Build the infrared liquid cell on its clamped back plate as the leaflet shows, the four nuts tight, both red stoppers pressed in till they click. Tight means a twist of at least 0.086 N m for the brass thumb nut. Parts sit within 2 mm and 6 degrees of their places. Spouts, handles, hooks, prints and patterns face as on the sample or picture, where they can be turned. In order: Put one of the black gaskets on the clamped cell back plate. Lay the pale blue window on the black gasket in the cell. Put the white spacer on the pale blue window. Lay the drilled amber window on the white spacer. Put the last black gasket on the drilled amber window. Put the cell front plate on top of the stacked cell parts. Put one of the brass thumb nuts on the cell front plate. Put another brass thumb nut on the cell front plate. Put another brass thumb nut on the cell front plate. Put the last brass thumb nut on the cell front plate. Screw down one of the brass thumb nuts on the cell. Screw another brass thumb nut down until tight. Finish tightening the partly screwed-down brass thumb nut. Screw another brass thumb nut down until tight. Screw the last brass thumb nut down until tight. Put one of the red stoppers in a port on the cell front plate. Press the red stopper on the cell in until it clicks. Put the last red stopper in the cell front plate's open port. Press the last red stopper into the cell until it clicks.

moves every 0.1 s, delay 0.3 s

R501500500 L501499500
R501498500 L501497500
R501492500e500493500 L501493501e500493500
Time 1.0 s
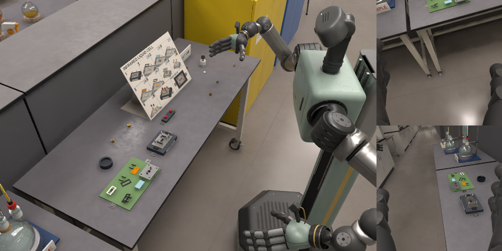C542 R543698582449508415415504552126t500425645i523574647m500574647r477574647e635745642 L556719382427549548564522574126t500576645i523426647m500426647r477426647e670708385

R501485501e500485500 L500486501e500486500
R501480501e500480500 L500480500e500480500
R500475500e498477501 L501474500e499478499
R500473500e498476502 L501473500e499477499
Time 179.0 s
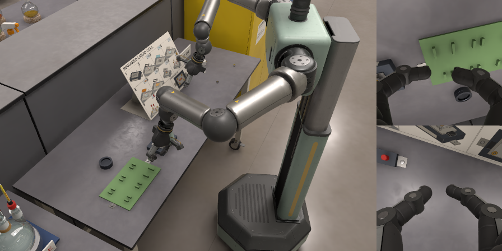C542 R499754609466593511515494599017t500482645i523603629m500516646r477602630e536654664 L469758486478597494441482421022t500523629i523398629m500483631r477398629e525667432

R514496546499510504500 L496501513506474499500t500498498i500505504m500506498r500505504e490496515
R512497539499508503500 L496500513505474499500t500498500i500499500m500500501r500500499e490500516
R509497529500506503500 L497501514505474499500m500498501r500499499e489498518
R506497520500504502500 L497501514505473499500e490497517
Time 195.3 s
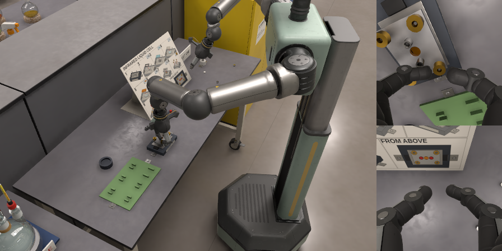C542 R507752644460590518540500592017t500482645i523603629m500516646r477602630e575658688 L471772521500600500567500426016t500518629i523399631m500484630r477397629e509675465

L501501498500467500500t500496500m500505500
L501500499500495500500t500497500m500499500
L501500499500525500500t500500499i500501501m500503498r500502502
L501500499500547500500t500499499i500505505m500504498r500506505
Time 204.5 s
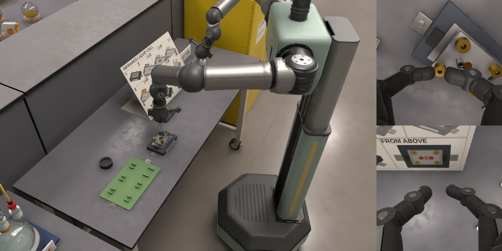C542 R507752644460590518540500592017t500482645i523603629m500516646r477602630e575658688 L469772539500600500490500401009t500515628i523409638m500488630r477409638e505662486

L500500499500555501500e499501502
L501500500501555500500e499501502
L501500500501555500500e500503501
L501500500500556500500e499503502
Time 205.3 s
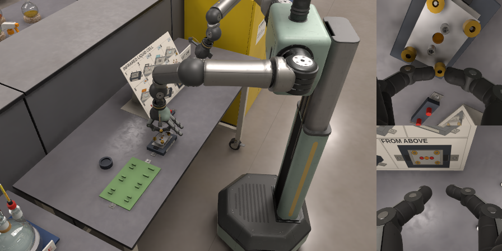C542 R507752644460590518540500592017t500482645i523603629m500516646r477602630e575659688 L469773538500600500400500509010t500515628i523409639m500488630r477406637e505659488

L501500500500555501500e499502502
L501500500500556501500e499500503
L501501500500556500500e499502503
L501501500500556500500e499503503
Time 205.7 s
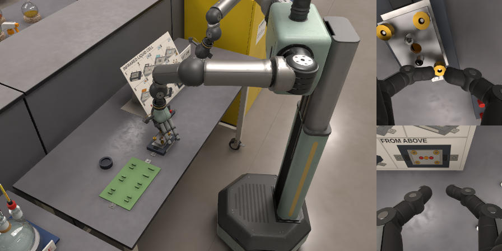C542 R507752644460590518540500592017t500482645i523603629m500516646r477602630e575658688 L469772538500600500440500580010t500515628i523409639m500487630r477406637e505659488

L501500500501540500500e500505499
L501500500501518500500
L501501500500505500500
hold
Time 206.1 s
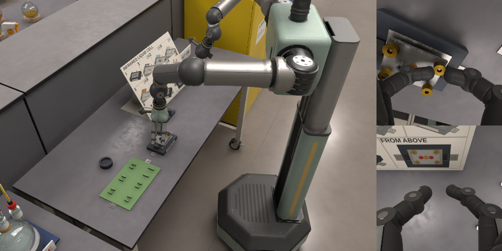C542 R507752644460590518540500592017t500482645i523603629m500516646r477602630e575659688 L469772538500600500517500599010t500514628i523409639m500487630r477406637e505659488

L501499499
hold
hold
hold
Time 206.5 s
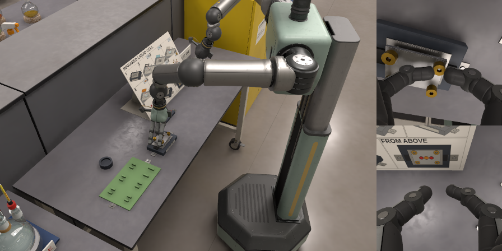C542 R507752644460590518540500592017t500482645i523603629m500516646r477602630e575658688 L469772538500600500526500597010t500514628i523409639m500487630r477406637e505659488

hold
L501499499
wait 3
L501500500500498500500i500498499m500503499
L501500500500492500500t500499500i500499500m500501500
L501499500500474500500t500501500m500499500
L501498500500455500500
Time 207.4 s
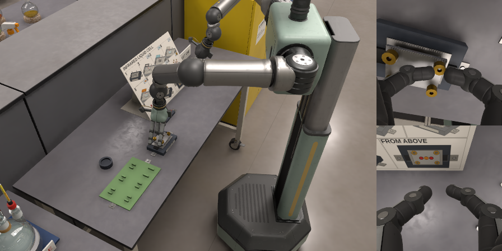C542 R507752644460590518540500592017t500482645i523603629m500516646r477602630e575658688 L469772538500600500525500597010t500515629i523409639m500487630r477406637e505659487

L502499499500446500500t500502500m500499500
L501499498500445500500t500502500m500498500
L501499499500445500500t500503500i500496497r500498498
L501499499500444500500i500494495m500498500r500494495
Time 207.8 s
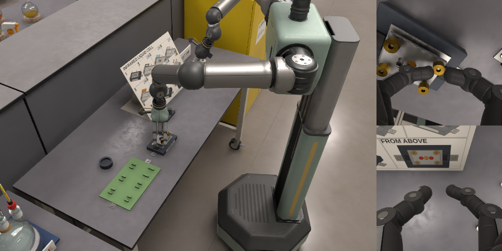C542 R507752644460590518540500592017t500482645i523603629m500516646r477602630e575658688 L469772539500600500488500599011t500515628i523409639m500486631r477406637e505662486

L501500499500444500500i500495496r500495496
L501500498500445500500r500495496
L501500498499444500500i500490492r500496497
L501499499499445500500r500496497e502510502
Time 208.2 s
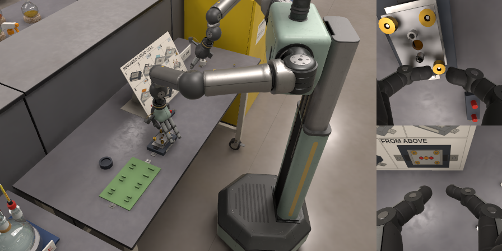C542 R507752644460590518540500592017t500482645i523603629m500516646r477602630e575658688 L469772539500600500419500558015t500517629i523408638m500485631r477407637e506669483

L501499500500444500500e501504502
L501499499500444500500r500496496e500502503
L501499499500445500500i500498498e500501503
L501499499500445500500r500496496e500500502
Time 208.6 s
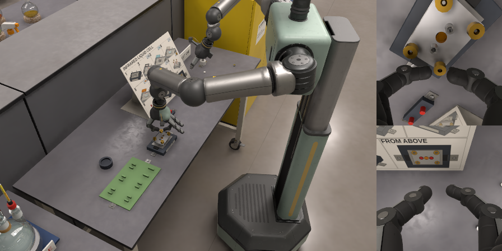C542 R507752644460590518540500592017t500482645i523603629m500516646r477602630e575658688 L469772539500600500405500469016t500518628i523400632m500484631r477402633e507675481

L501499499500445500500r500498498e500499502
L501499499500446500500i500498498e500502503
L501499499500444500500e500501503
L501499499500443500500r500495496e500499502
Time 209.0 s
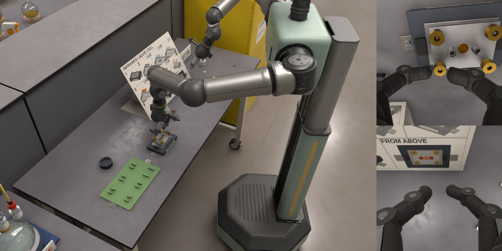C542 R507752644460590518540500592017t500482645i523603629m500516646r477602630e575658688 L469772539500600500451500413016t500518628i523399630m500484631r477402633e507675481

L501499499500444500500e500500502
L501499499500445500500e500499502
L501500499500445500500
L501500499500445500500t500498501i500498498m500502500r500498498e500502503
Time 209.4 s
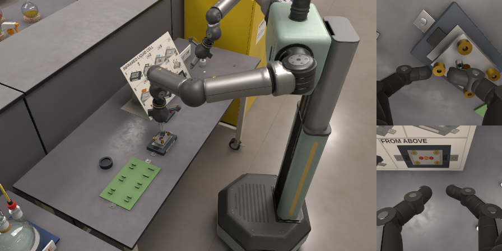C542 R507752644460590518540500592017t500482645i523603629m500516646r477602630e575658688 L469772539500600500531500405016t500518628i523400631m500484631r477403634e506675481

L501501498500444500500t500495501m500505500
L501500499500449500500m500505500e501507502
L502501499500470500500t500495500m500505500
L502500499500495500500t500499500m500500499
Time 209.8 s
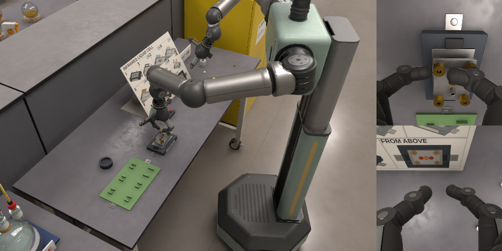C542 R507752644460590518540500592017t500482645i523603629m500516646r477602630e575658688 L469772539500600500591500459016t500518629i523400631m500484631r477399630e507676482

L502500499500524500500t500500499i500498498m500503498r500499499
L501500499500545500500t500499498i500501501m500505497r500502501
L501500499501555500500i500503502r500504503
L501500499501556501500i500504503r500504503e497486504
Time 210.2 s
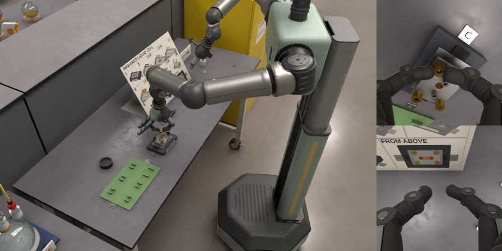C542 R507752644460590518540500592017t500482645i523603629m500516646r477602630e575658688 L469772539500600500600500503010t500514630i523400632m500487631r477400631e507678481

L501500499501555501500
L501499499500556500500i500506504r500499499
L501499499500555500500i500506504m500504499r500498499
L501500499500556500500e499485509
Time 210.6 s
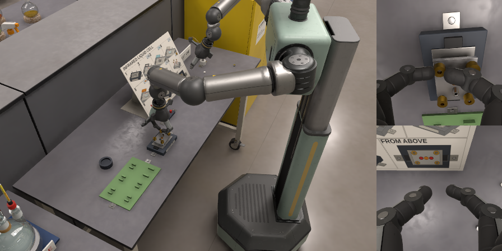C542 R507752644460590518540500592017t500482645i523603629m500516646r477602630e575658688 L469772539500600500575500434009t500515628i523404634m500487630r477407637e506673482

L501499499501556501500i500505503
L501499499501555501500
L500500499500555500500
L500499499500555500500e500484513
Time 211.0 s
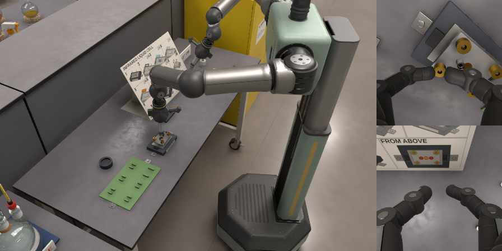C542 R507752644460590518540500592017t500482645i523603629m500516646r477602630e575658688 L469773539500600500501500400009t500515628i523409638m500488630r477407638e505667484

L500499499500556501500e499489508
L500500499500555501500e499500503
L501500499500554500500i500501501r500501500e500502503
L501500499500555500500e500502503
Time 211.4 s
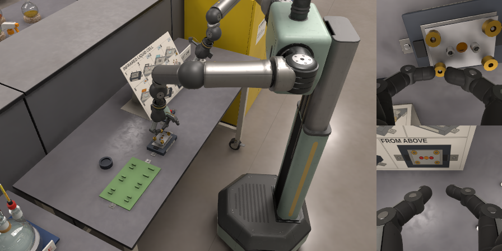C542 R507752644460590518540500592017t500482645i523603629m500516646r477602630e575658688 L469772538500600500420500440009t500515629i523412640m500488631r477406637e505659488

L501500500500556500500m500504498r500502501e499502503
L501500500501555500500r500505503e500503501
L501500500501555500500e499501502
L501500500500556501500e499501503
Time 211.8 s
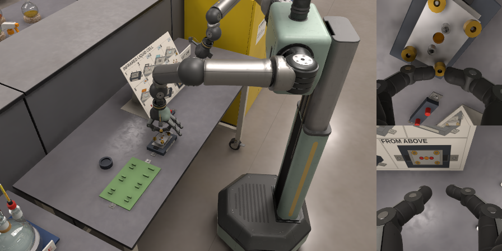C542 R507752644460590518540500592017t500482645i523603629m500516646r477602630e575659688 L469773538500600500402500518009t500515628i523413641m500488631r477408637e505659488

L501500500500555501500e499503502
L501500500500556500500e499502503
L501500500500555500500e500501504
L501500500500552500500e499501503
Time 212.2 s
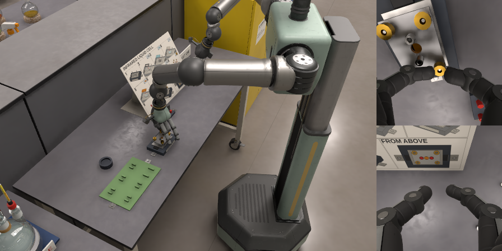C542 R507752644460590518540500592017t500482645i523603629m500516646r477602630e575658688 L469773538500600500439500579010t500515628i523413641m500487630r477412640e505659488

L501500500501533500500
hold
L501500500500502500500
hold
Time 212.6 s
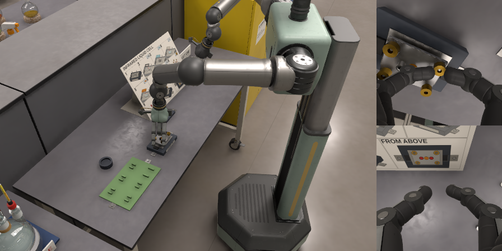C542 R507752644460590518540500592017t500482645i523603629m500516646r477602630e575658688 L469773538500600500515500599010t500515628i523413641m500487630r477412640e505659488

L501499499
hold
hold
hold
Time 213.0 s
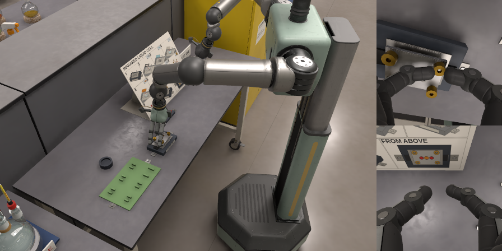C542 R507752644460590518540500592017t500482645i523603629m500516646r477602630e575659688 L469773538500600500526500597010t500515628i523413641m500487630r477412640e505658488

L501499500500498500500r500501501
L501499500500492500500t500499500m500502499
L501498500500474500500t500501500m500499500r500500499
L502498500500455500500r500500499
L502499499500446500500t500502500m500499500r500499499
L501499498500444500500t500502500m500499500
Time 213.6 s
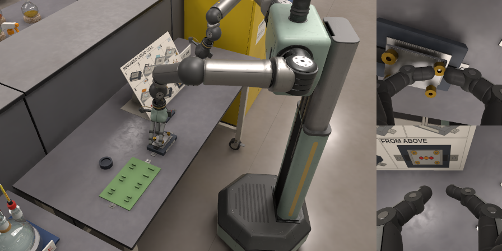C542 R507752644460590518540500592017t500482645i523603629m500516646r477602630e575659688 L469772538500600500516500599009t500514628i523413641m500487631r477413641e505660487

L501499499500444500500t500503500i500499499m500498500r500498500
L501499499500445500500i500492495r500493496
L501500499500445500500i500488492r500490493
L501500499500445500500i500488491r500490492
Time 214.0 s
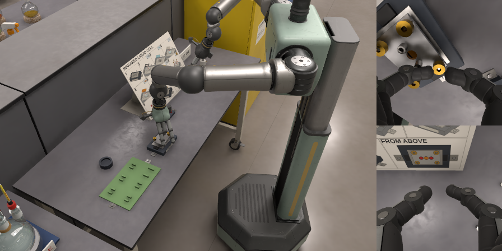C542 R507752644460590518540500592017t500482645i523603629m500516646r477602630e575659688 L469772539500600500449500586012t500516628i523413641m500486631r477412640e505665484

L501499499500445500500i500492494r500492493e501511500
L501499498500445500500r500495496
L501499498500445499500i500496496r500497497
L501500499500445499500i500497497e501505503
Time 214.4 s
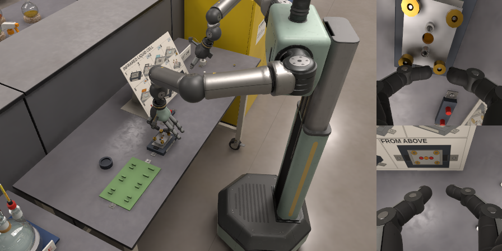C542 R507752644460590518540500592017t500482645i523603629m500516646r477602630e575659688 L469772539500600500402500520016t500518628i523403634m500484631r477403634e506672482

L501499499499445500500r500499499e500502505
L501499500499444500500e500501505
L502500500500445500500e500499502
L501499499500444500500e500500502
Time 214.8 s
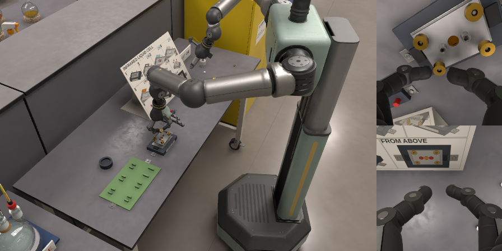C542 R507752644460590518540500592017t500482645i523603629m500516646r477602630e575659688 L469772538500600500419500441016t500518628i523399630m500484631r477399630e506676481

L501499498500445500500e500498501
L501499499500445500500
L501499499500445500500e500501502
L501499499500445500500e500499502
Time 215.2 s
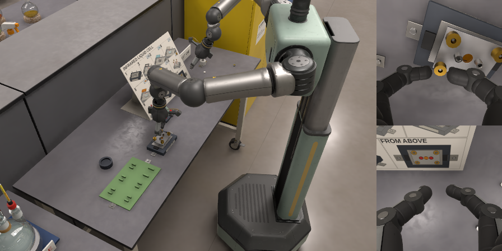C542 R507752644460590518540500592017t500482645i523603629m500516646r477602630e575659688 L469772539500600500490500401016t500518628i523398629m500484631r477397629e506676481

L500499499500445500500e500498502
L501501499500445500500t500498501m500502500
L501501499500445500500t500495501m500505500e501503501
L502501499500449500500m500505500
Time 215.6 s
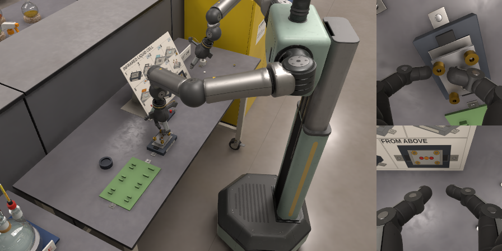C542 R507752644460590518540500592017t500482645i523603629m500516646r477602630e575659688 L469772539500600500567500426016t500518628i523398629m500484631r477397629e506675481

L501500499500470500500t500495500m500506500
L502500499500496500500t500496500m500501500
L501500499500524500500t500500499m500503498r500501501e499493504
L501500499500545500500t500499498i500505504m500505497r500504504
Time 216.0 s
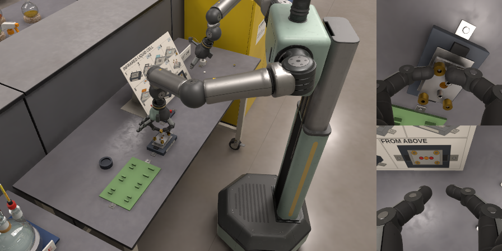C542 R507752644460590518540500592017t500482645i523603629m500516646r477602630e575659688 L468772539500600500600500497010t500515629i523398629m500487631r477397629e507677481

L501500499500555501500i500506505r500506505
L501500499501556500500i500506505m500505498r500506505
L501500499500556500500t500498499i500506505r500506505e499485506
L501500498500555501500i500506505r500506505
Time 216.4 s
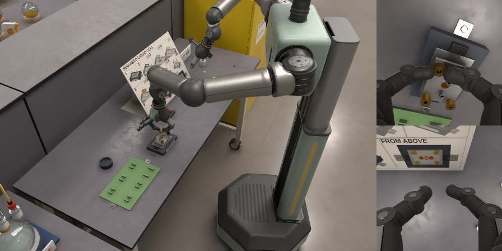C542 R507752644460590518540500592017t500482645i523603629m500516646r477602630e575659688 L469772539500600500592500461009t500514629i523400631m500488631r477399630e506674482

L501500498500555500500i500507505r500506504
L501500498500555500500i500505503r500502501
L500500499501555500500
L500499499501555500500i500502501r500502501
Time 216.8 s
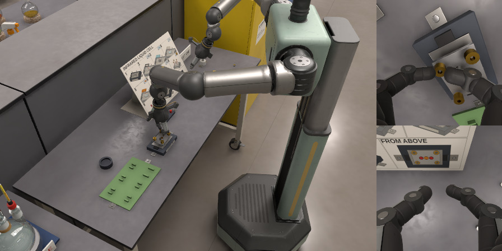C542 R507752644460590518540500592017t500482645i523603629m500516646r477602630e575659688 L469773539500600500542500409009t500515629i523406636m500488630r477405635e505669483

L500499499500556501500i500503501r500505503
L500500499500555501500
L500500499500555500500
L500500500500555500500e500497507
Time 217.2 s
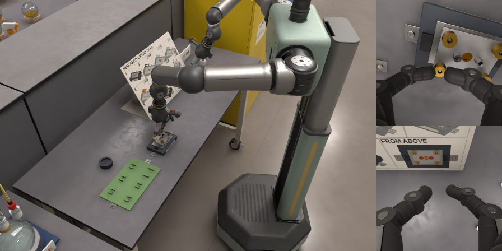C542 R507752644460590518540500592017t500482645i523603629m500516646r477602630e575659688 L469773539500600500461500408009t500515629i523411639m500488631r477408637e505664485

L500500500501555500500e499503501
L500500500501556500500e499504500
L500500500500555501500e499500503
L500500500500555501500e500500504
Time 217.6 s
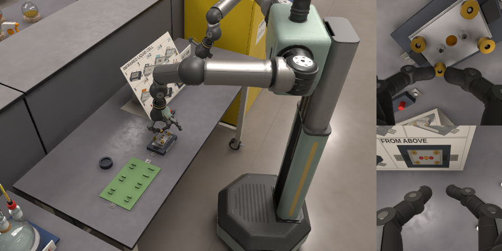C542 R507752644460590518540500592017t500482645i523603629m500516646r477602630e575659688 L469773538500600499406500467009t500515629i523414640m500488631r477412640e505659488

L500500500500556500500e499502503
L501500500500556500500e499503502
L501500500501555500500e501503502
L501500500501556500500e500503501
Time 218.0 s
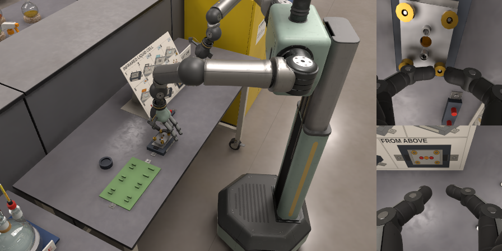C542 R507752644460590518540500592017t500482645i523603629m500516646r477602630e575659688 L469773538500600500412500547009t500515629i523414640m500488631r477413640e505659488

L501500500501555501500e500503500
L501500500500551501500e500503502
L501500500500532500500
hold
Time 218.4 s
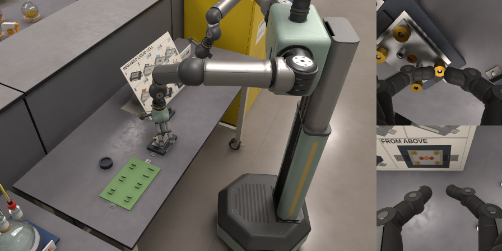C542 R507752644460590518540500592017t500482645i523603629m500516646r477602630e575659688 L469773538500600500477500597009t500514629i523414640m500488631r477413640e505659488

L501500500500502500500
hold
L501499499
hold
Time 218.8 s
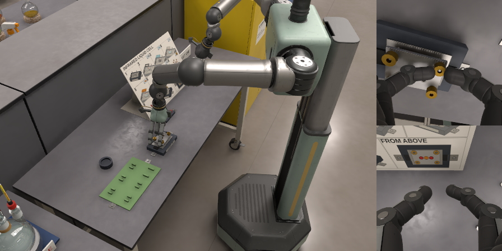C542 R507752644460590518540500592017t500482645i523603629m500516646r477602630e575659688 L469773538500600500525500597009t500514629i523414640m500488631r477413640e505659488

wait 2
L501499500500498500500m500504498
L501499500500492500500t500499499m500502499
L502498500501474500500t500501500m500499500
L502498500501455500500
